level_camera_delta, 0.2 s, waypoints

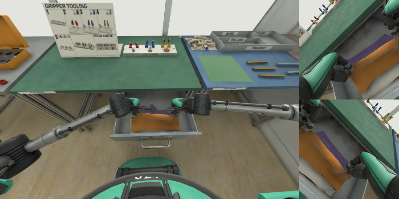R 138 486 242, 1 99 -15, -21 15 97, 0, tips 14 46 125, 24 52 126, 4 55 125, -13 47 122, -28 48 109. L -67 478 238, 1 99 -14, -9 -14 -99, 0, tips 14 -48 121, 22 -51 126, 4 -53 125, -13 -47 121, -27 -49 109. Base. Head -3 46. Camera 1248, 1 82 57, 100 -1 0

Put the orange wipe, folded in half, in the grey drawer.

R500507507504500500501t504529486i495479491m500494497r500500500l500500500 L499507507504500500500t505484491i497515493m500508496r500499500l500500500 B500500500
